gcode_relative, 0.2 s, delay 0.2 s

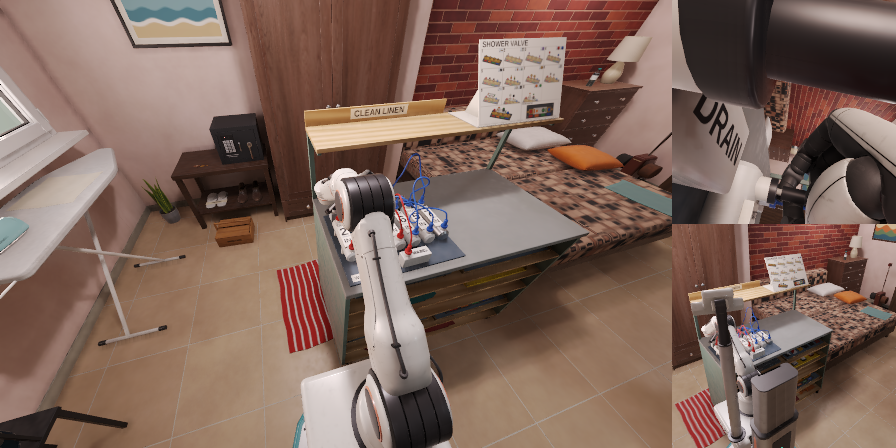R 754 -272 945, -26 -85 -46, 93 -35 12, 0, tips 15 62 152, 28 68 155, 9 64 88, -14 61 80, -31 60 72. Base. Head -15 43. Camera 21 133 1542, 71 -19 -68, -26 -97 0

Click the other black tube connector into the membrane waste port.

G91 G1 X-0.5 Y-7.6 Z5.2 A0.0 B0.0 C0.0 S0.4
M100 (thumb) -3.0 -12.8 8.9
M100 (index) -3.1 15.5 10.5
M100 (middle) 0.0 -1.8 5.6
M100 (ring) 0.4 -1.1 2.4
M100 (little) 1.2 -3.1 3.0
M100 (base) 0.0 0.2 0.1
